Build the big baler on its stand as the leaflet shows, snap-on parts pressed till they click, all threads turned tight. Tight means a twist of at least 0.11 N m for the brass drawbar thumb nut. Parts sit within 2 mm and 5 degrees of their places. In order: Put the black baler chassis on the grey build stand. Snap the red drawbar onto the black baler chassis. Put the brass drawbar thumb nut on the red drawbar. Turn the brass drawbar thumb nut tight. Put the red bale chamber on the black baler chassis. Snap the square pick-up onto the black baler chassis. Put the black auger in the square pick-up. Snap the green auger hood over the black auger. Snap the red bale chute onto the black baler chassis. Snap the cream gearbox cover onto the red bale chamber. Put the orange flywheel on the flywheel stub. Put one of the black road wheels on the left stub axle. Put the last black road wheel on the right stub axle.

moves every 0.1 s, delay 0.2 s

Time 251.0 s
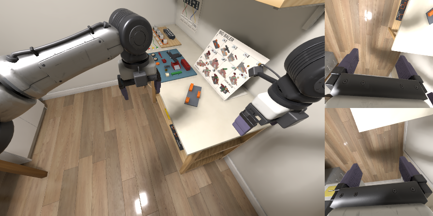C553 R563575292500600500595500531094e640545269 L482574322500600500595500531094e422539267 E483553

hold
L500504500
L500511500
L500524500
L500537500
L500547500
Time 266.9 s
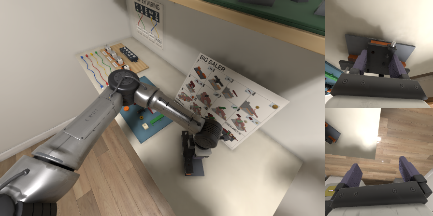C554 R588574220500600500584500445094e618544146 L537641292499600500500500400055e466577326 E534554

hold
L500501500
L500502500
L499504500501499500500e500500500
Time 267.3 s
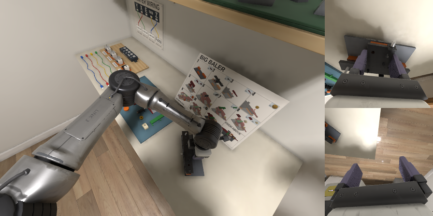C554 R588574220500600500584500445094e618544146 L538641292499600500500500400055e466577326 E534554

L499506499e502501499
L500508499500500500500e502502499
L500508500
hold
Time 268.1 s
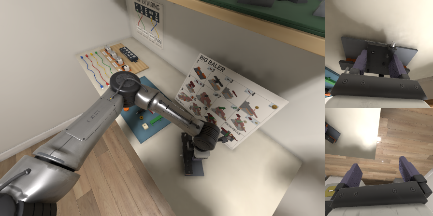C554 R588575220500600500584500445094e618545146 L538645291500600500500500400055e466578326 E534554

hold
L500501500
hold
hold
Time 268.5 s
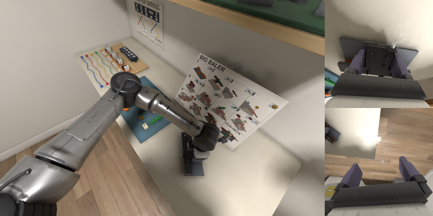C554 R588575220500600500584500445094e618545146 L538646291500600500500500400065e466579326 E534554

hold
L500496500
L500492500500500500463
L500485500
L497479502
L480475509500501500500
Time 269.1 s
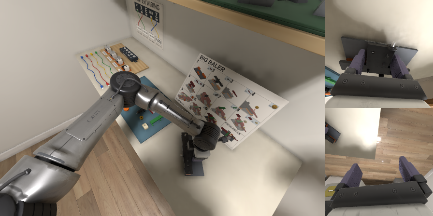C554 R588575220500600500584500445094e618545146 L538644292499600500500500400065e466578326 E534554

L461476518500503500500
L447484525500506500500e444486514
L442492528500509500500e436490510
L441498529500512500500e432494506
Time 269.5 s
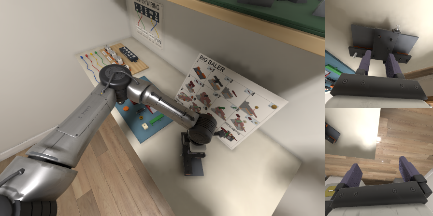C554 R588575220500600501584501445094e618545146 L527633296500600500497500400030e450571330 E534554

L441500531500513500500e430495501
L443500535500513501500
L446501538500513501500
L449501542500513501500
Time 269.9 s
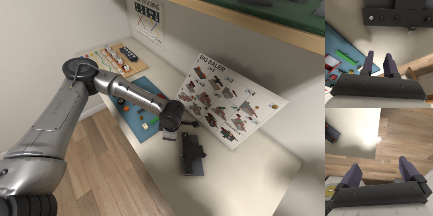C554 R588575220500600501584501445094e618545146 L505632307501600501482501402028e428569332 E534554

L452500545500513501500
L455500549500513500500
L458500550500513500500
L459500552500513500500
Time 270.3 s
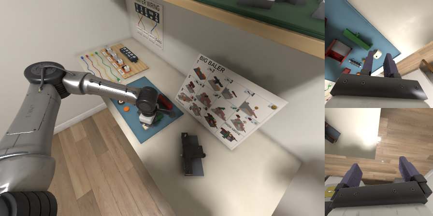C554 R588576220500600501584501445094e619545146 L480633327500600500461500408028e398570324 E534554

L461500554500513500500
Re499500500 L462500555500513500500e486498492
L464499556501513501500
L465499556501513501500
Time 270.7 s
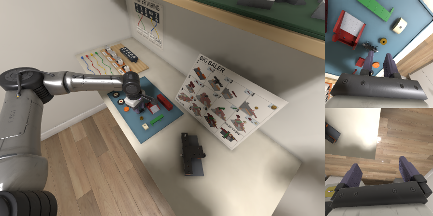C554 R588576220500600501584500445094e618545146 L463633350500600499445500417028e388570319 E534554

L466500556501513500500
L466502556501513500500
Re500501500 L466503556501512500500e514501508
L469505552500509500500
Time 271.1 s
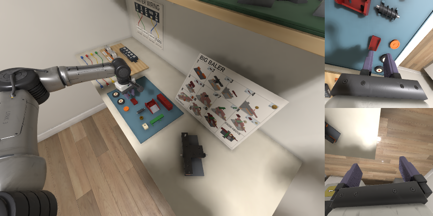C554 R588575220500600501584500445094e618544146 L447632373500600500430500429028e388571320 E534554

L474508546501506500500
L484517529501504500500
L493524514
L499522504
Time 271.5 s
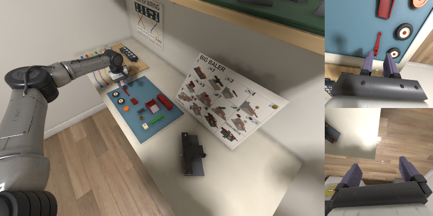C554 R588574220500600500584500445094e618544146 L434635393501600500422500437028e396573323 E534554

L501515501
hold
L500502500
hold
